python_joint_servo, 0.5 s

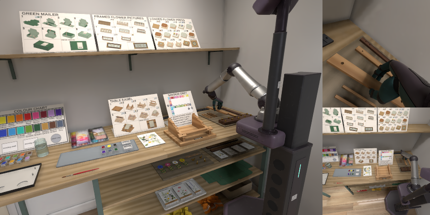R joints 4 59 2 64 -45 63 110, 672 -144 67, 0 0 -100, 1 -100 0, 26, tips 15 25 124, 24 66 126, 7 66 125, -10 41 57, -22 42 51. Torso joints 690. Base. Camera -626 992 580, 88 -38 -27, -40 -91 -4
arm.servo_j([0.067, 1.029, 0.032, 1.116, -0.779, 1.095, 1.912])
arm.gripper.move(0.026)
arm.move_thumb(0.015, 0.025, 0.124)
arm.move_index(0.024, 0.066, 0.126)
arm.move_middle(0.007, 0.066, 0.125)
arm.move_ring(-0.010, 0.041, 0.057)
arm.move_little(-0.022, 0.042, 0.051)
torso.move(0.690)
base.move(0.000, 0.000, 0.000)

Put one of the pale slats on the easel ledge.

arm.servo_j([-0.079, 0.708, 0.039, 1.461, -0.899, 1.053, 1.920])
arm.gripper.move(0.011)
arm.move_thumb(0.016, 0.037, 0.122)
arm.move_index(0.023, 0.059, 0.124)
arm.move_middle(0.006, 0.062, 0.123)
arm.move_ring(-0.010, 0.044, 0.055)
arm.move_little(-0.021, 0.041, 0.052)
torso.move(0.689)
